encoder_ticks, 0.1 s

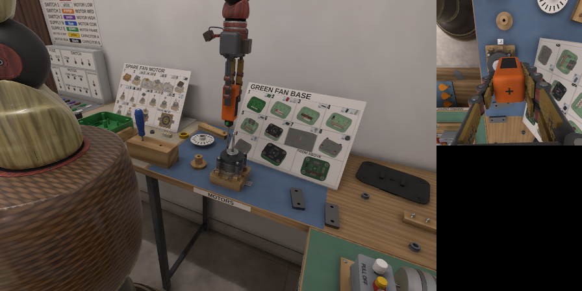R joints 38 1 31 100 0 47 56, 420 -301 279, 0 0 -100, 100 -7 0, 41. Torso joints 287. Base. Camera -242 -489 484, 83 28 -48, 33 -94 3
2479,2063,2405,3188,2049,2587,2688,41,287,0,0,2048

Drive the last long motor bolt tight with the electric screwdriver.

2476,2063,2410,3192,2042,2576,2684,32,287,0,0,2048
